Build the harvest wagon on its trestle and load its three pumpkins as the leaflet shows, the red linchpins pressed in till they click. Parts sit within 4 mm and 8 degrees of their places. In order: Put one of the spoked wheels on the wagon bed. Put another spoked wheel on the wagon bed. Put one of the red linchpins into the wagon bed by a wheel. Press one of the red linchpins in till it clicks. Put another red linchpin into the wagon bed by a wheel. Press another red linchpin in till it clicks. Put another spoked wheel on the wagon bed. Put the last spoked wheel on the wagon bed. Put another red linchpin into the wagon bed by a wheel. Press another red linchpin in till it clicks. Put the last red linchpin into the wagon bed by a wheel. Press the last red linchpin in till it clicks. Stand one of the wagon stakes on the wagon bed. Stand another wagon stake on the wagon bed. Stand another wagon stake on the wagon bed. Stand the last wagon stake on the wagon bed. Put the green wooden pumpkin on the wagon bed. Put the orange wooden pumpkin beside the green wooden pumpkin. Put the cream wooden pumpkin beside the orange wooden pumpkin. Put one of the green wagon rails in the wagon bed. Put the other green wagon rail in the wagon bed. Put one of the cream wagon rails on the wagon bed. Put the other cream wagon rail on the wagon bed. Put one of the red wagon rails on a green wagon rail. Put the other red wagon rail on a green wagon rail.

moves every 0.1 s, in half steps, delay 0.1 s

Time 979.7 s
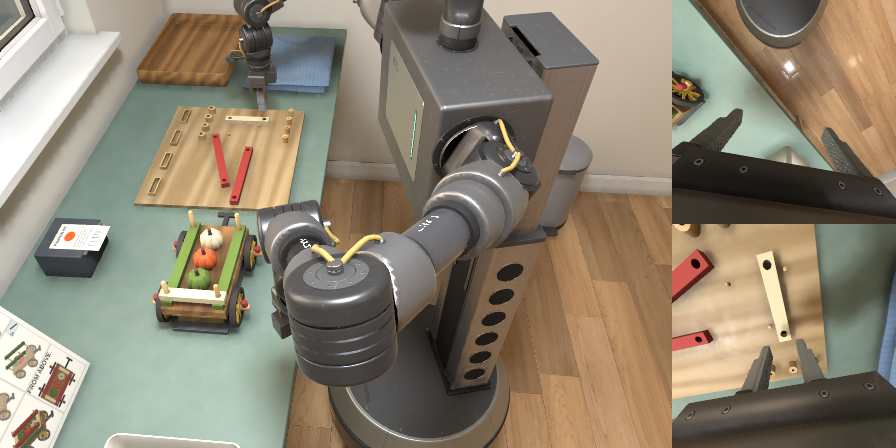C547 R448734590500600500505500600034e498636610 L489710372500600500556500417110e505611321

hold
hold
R500500496
hold
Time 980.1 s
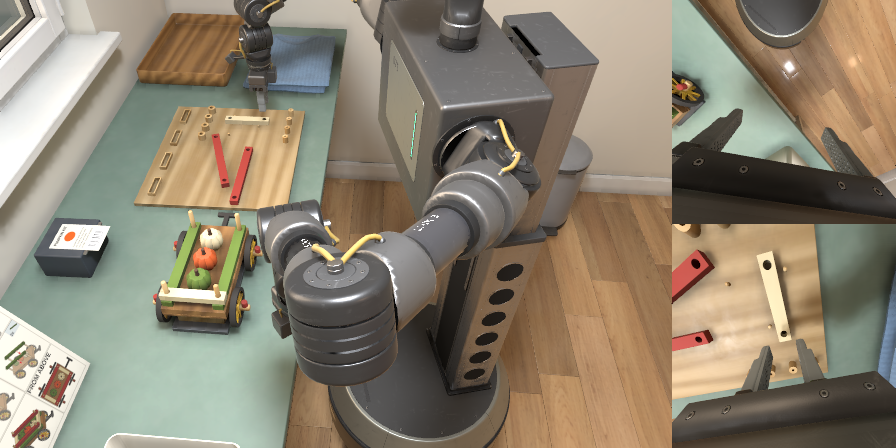C547 R448734590500600500505500600034e498636610 L489710372500600500556500417110e505611321

hold
hold
R498518502500502500500
R498536502
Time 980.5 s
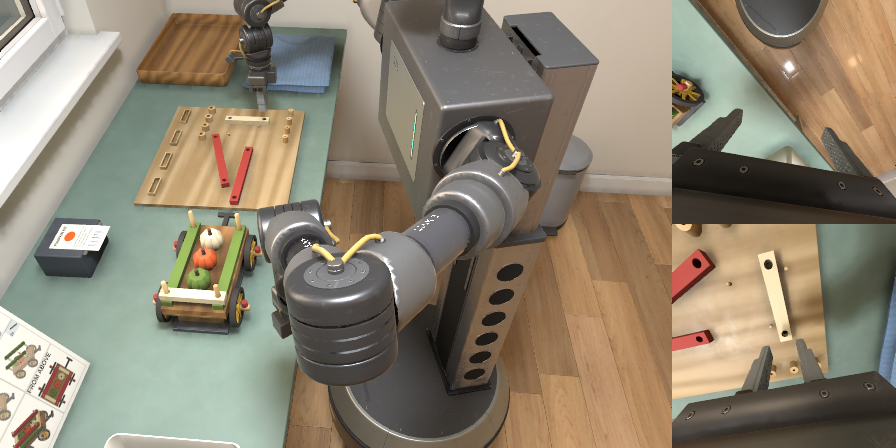C547 R448734590500600500505500600034e498636610 L490710372500600500556500417110e505611321

R500548502e484518492
R502550502e488522494
R502548502
R500540502500500500500
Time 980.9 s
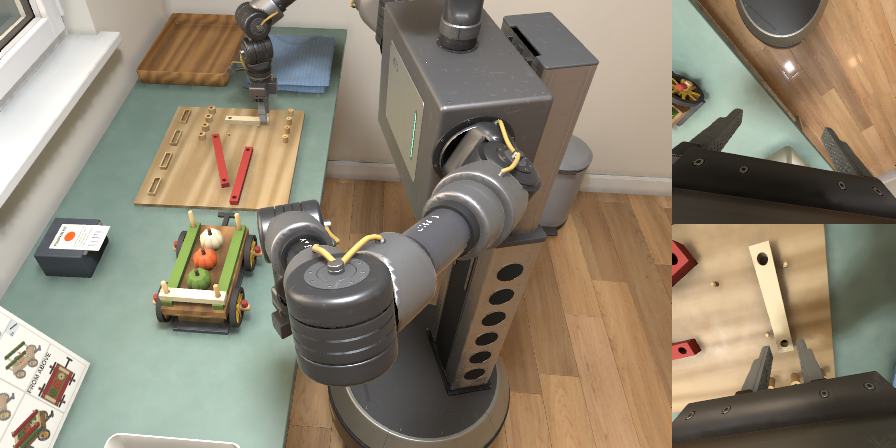C547 R448744590500600500506500600034e495639608 L489710372500600500556500417110e506611321

R500522500
R500508498
hold
R500500500500500500466
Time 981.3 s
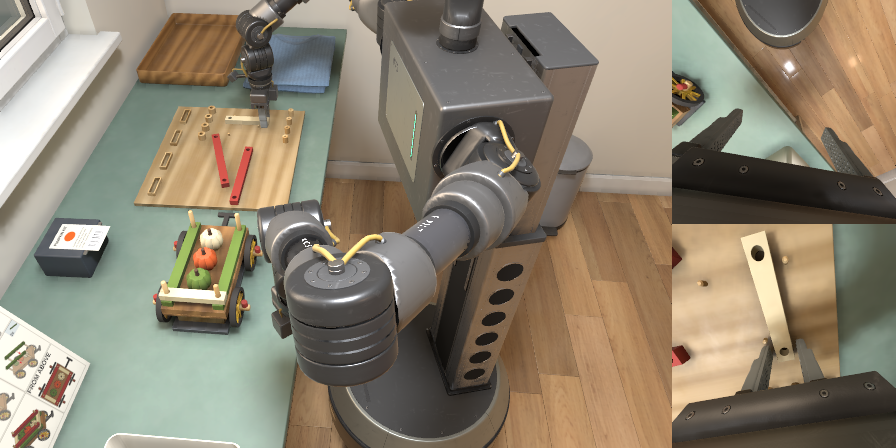C547 R448748590500600500506500600034e493641607 L489710372500600500556500417110e506611321

hold
hold
hold
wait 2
R500478490
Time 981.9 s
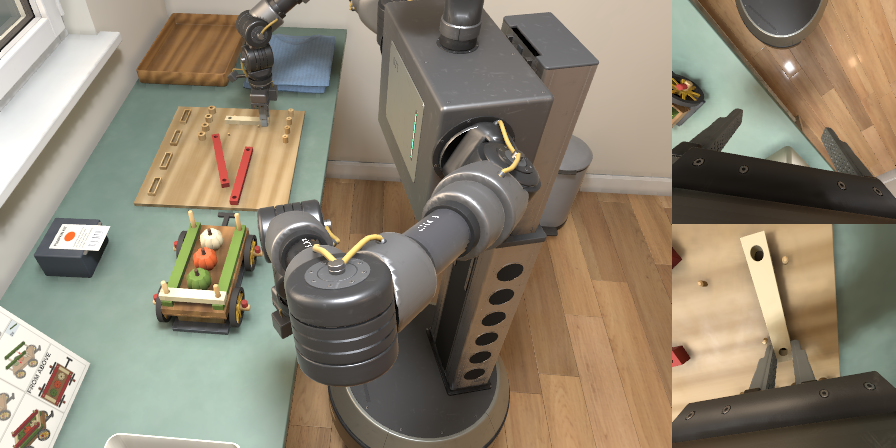C547 R448748590500600500506500600021e493641607 L490710372500600500556500417110e506611321

R501458476
R501444444
R502444410
R501446386
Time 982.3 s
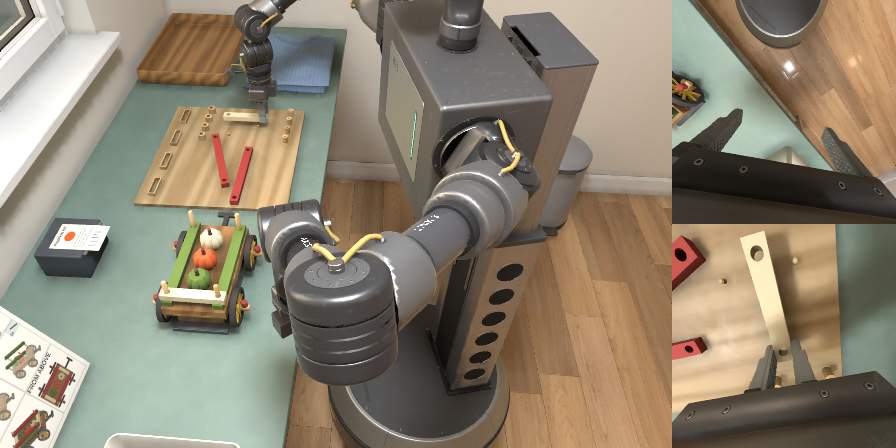C547 R448741585500600500506500600021e494639608 L490710372500600500556500417110e506611321

R501450376
R501456374e433478458
R501458372e423478448
R501458370e418474438
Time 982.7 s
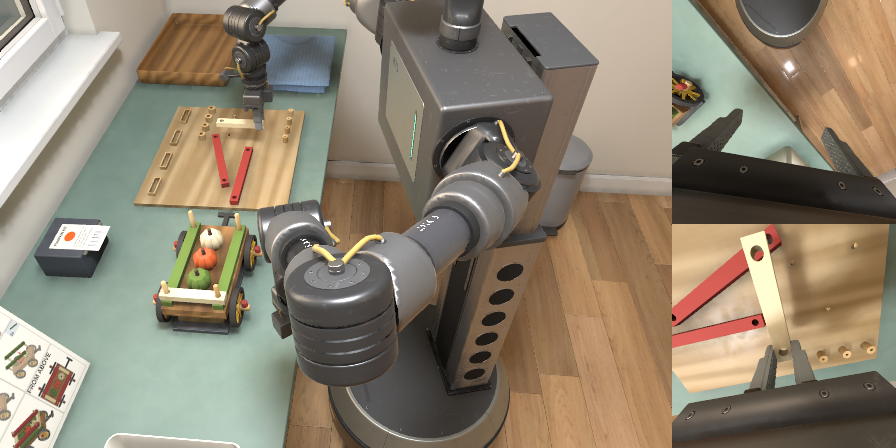C547 R448731561500600501506499600021e484636602 L489710372500600500556500417110e506611321

R503460372498502500500e418474424
R501462370
R503464372e418462402
R501462372e423454392
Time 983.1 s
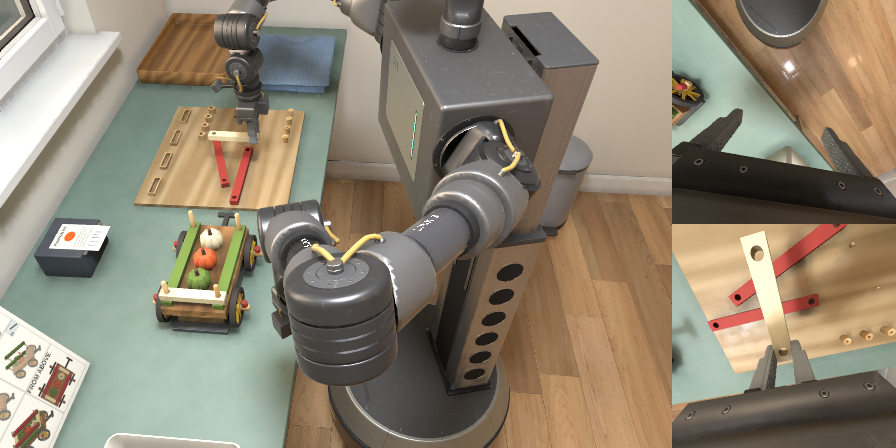C547 R449723534500600500507500600021e467631587 L490710372500600500556500417110e505611322

R501462372e431458384
R503464370e439466378
R503466370e449456371
R501468372e461454371
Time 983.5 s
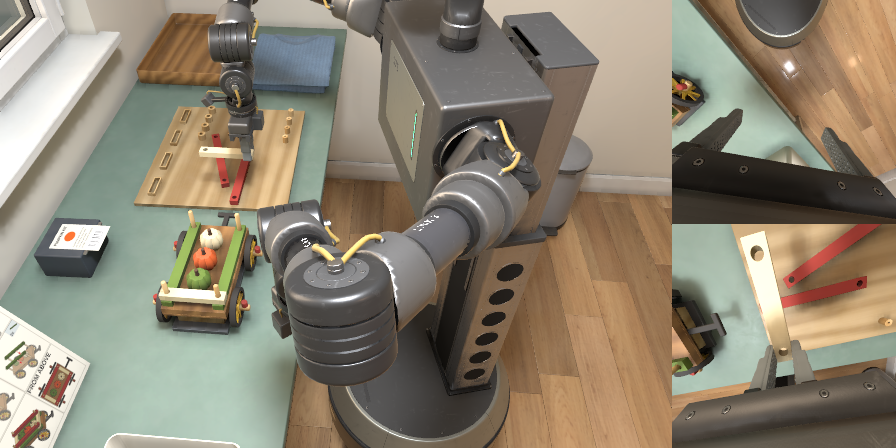C547 R449715508500600500507500600021e452622563 L490710372500600500556500417110e505611322

R501470372e473462369
R501470368
R503474370
R503484378
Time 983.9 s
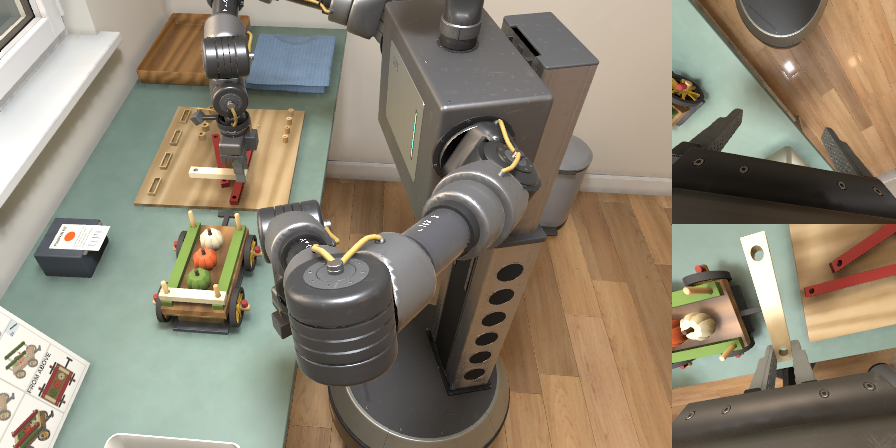C547 R449709481500600500507500600021e445614536 L490710372500600500556500417110e505611322

R503496396
R500514432
R499524466
R500522492
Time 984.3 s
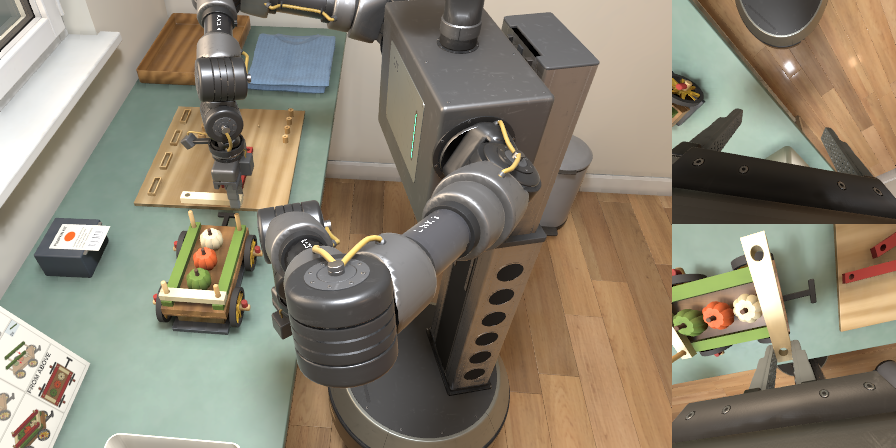C547 R449708460500600500507500600021e445615516 L490710372500600500556500417110e505611322

hold
hold
hold
hold
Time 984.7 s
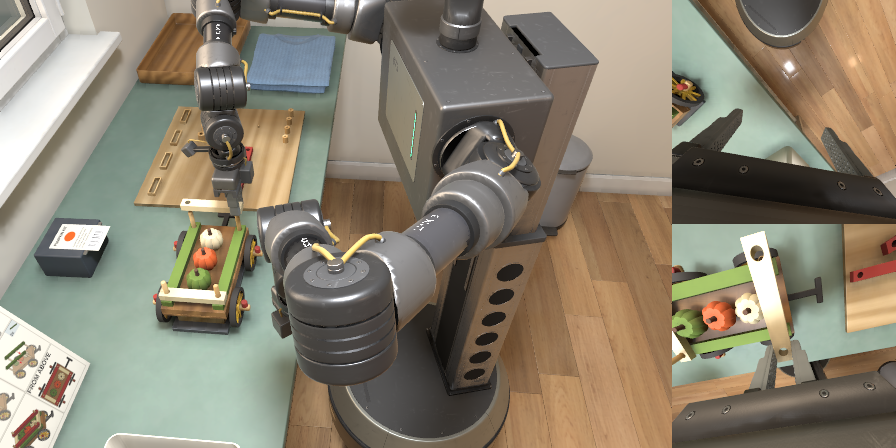C547 R449711459500600499507501600021e444617515 L489710372500600500556500417110e506611321

hold
hold
hold
hold
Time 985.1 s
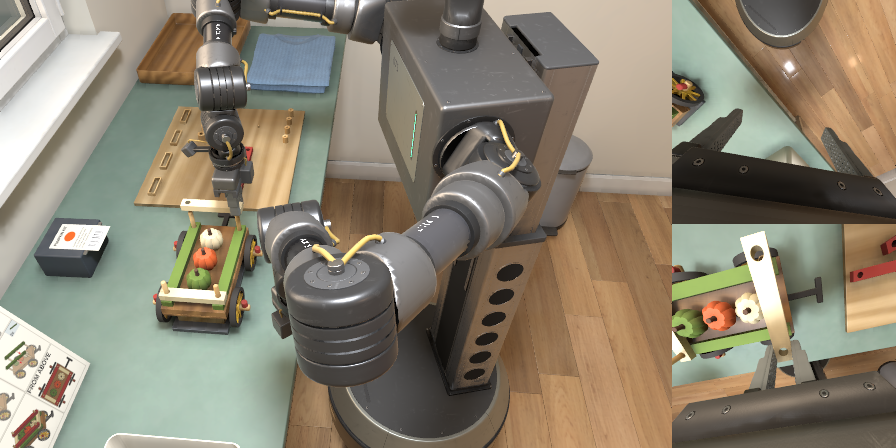C547 R449711459500600500507501600021e444617515 L489710372500600500556500417110e506611321

hold
R500510502500502500500
R500520502
R500526502
R498522500
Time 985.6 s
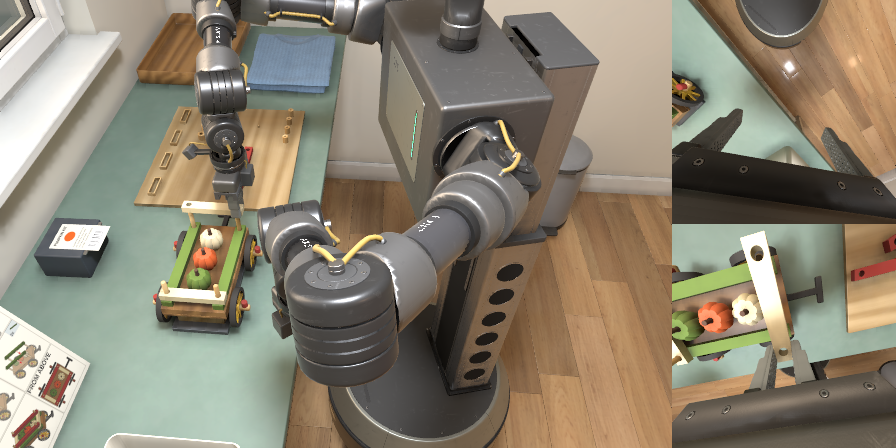C547 R449713459500600500508500600021e444618515 L490710372500600500556500417110e506611321

R500512500
hold
hold
hold
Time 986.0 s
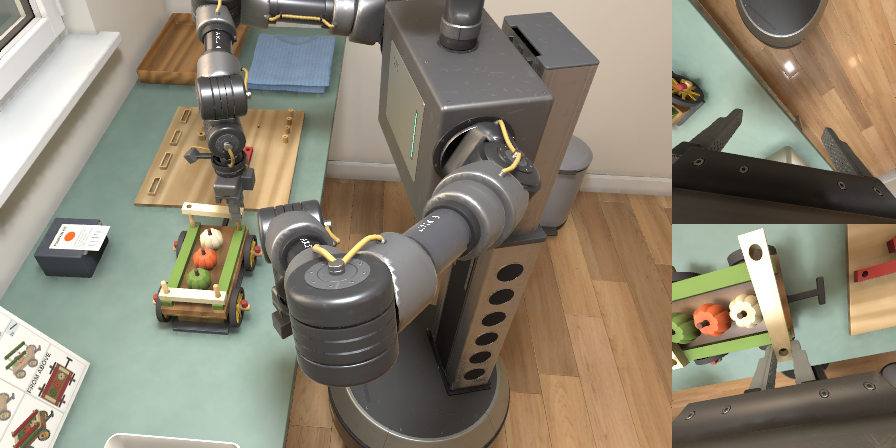C547 R449715459499600500508501600021e444620514 L490710372500600500556500417110e506611321

R500514500e500504494
R500528500
R500536500
R500536500
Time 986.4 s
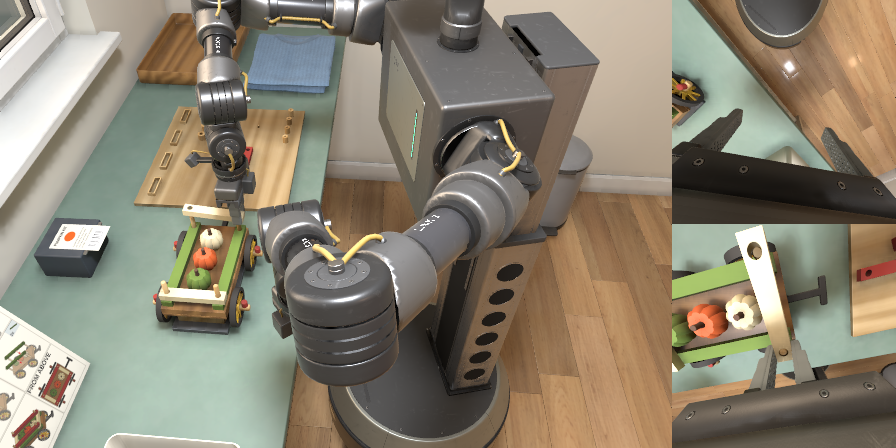C547 R449719459500600500508500600021e443621514 L490710372500600500556500417110e505611321

R500532500
R500528500500500502500
R500516500
hold
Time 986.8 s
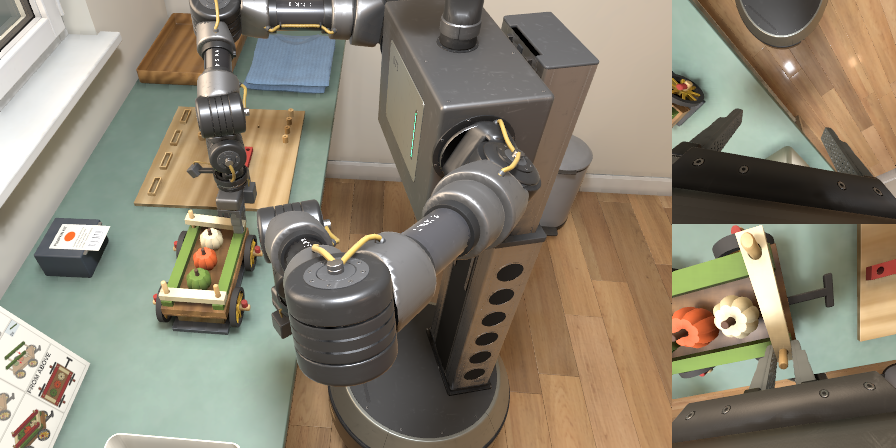C547 R449725459500600500508500600021e443627513 L490710372500600500556500417110e505611321

R500502502
hold
hold
R500502502500500498500
R500502500500500494500
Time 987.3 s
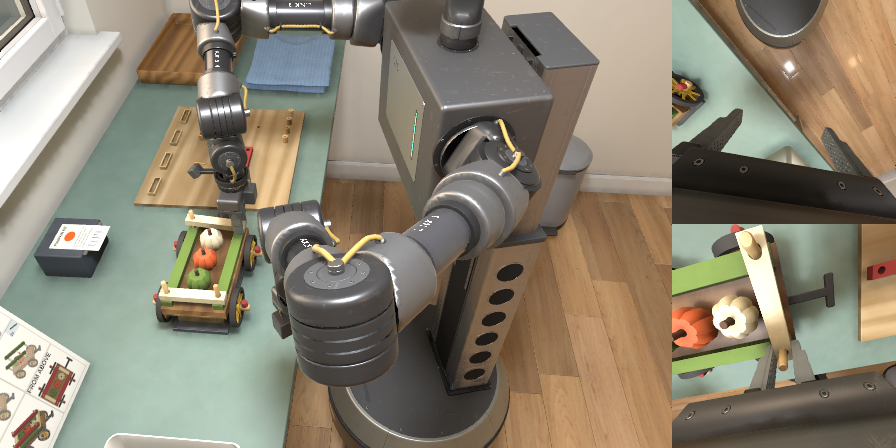C547 R449725459499600500508501600021e443627513 L490710372500600500556500417110e505611321

R500502500500500492500
R500500500500500492500
R500500500500500492500
R500500500500500492500
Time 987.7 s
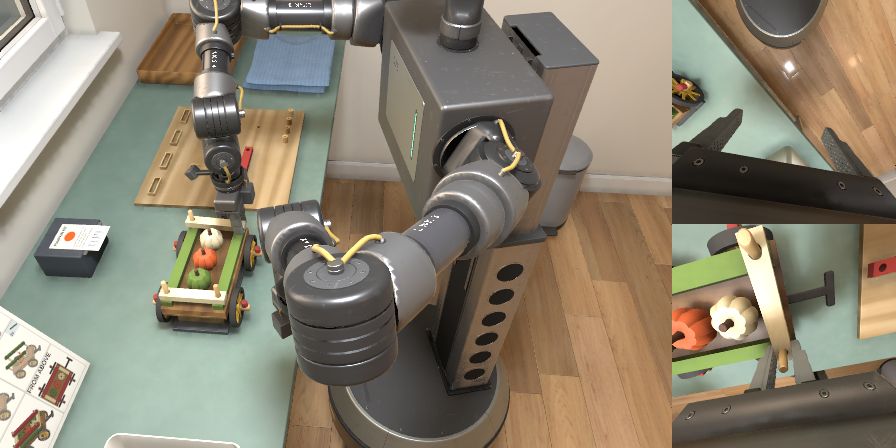C547 R449725459505600500508500600021e443628513 L490710372500600500556500417110e505611321

R500500500498500494500
R500500502498500496500
hold
hold
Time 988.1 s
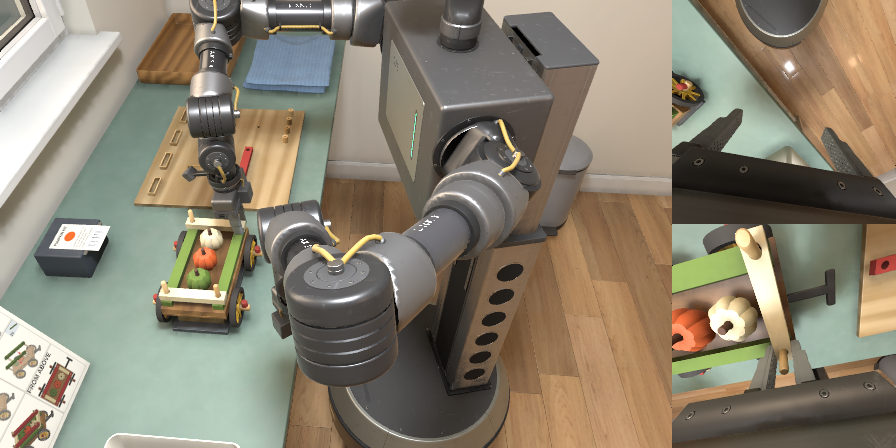C547 R449725459509600499508500600021e443629514 L490710372500600500556500417110e505611321

hold
hold
R502500500500500500510
R502500500500500500508
hold
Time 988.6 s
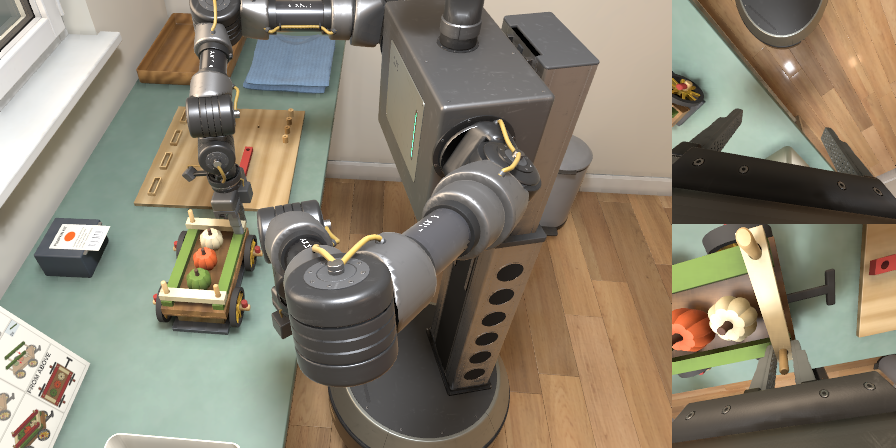C547 R449725459509600499508500600021e443629514 L490710372500600500556500417110e505611321

R500500500
hold
hold
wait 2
R500478500
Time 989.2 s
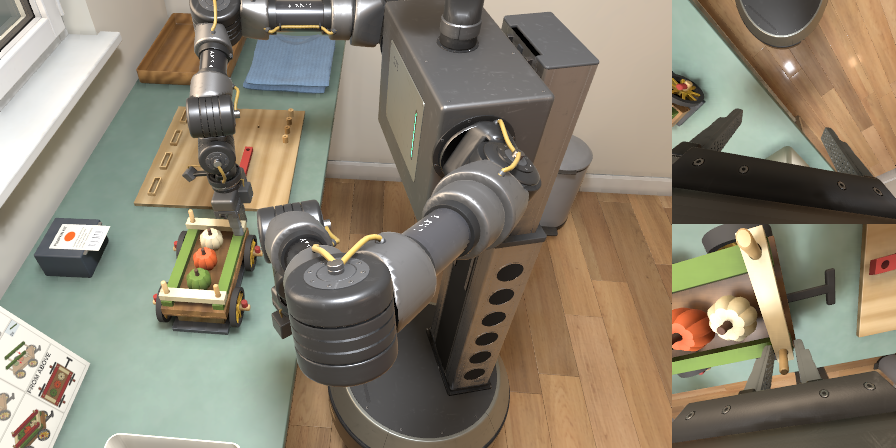C547 R449725459509600499508500600029e442629514 L490710372500600500556500417110e505611321

R500452502
R498424508502504500500
R498414518502510500500
R495424538502524500500e509442544
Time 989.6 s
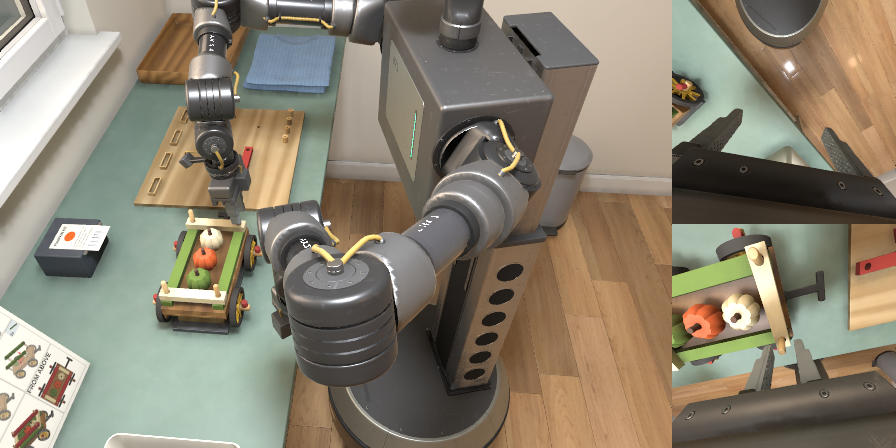C547 R449715460509600500510500600029e443623516 L489710372500600500556500417110e505611321

R492448564502536500505
R488484590504550502500
R485514608506560502500
R485530616506566502500
